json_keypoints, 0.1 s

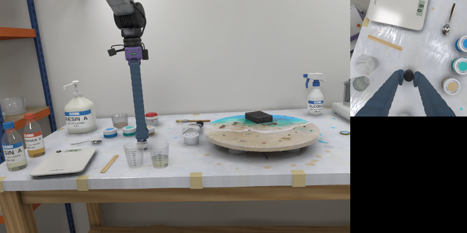R 535 -698 73, 1 0 -100, 84 -54 1, 33. Camera -367 -152 382, 76 -60 -24, -63 -77 -7
{"arm": {"points": [534.3, -697.6, 193.4, 512.9, -683.5, 73.2, 557.7, -712.4, 73.6]}}

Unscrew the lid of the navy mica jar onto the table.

{"arm": {"points": [533.7, -695.1, 179.2, 523.6, -692.3, 59.2, 543.2, -696.4, 59.1]}}
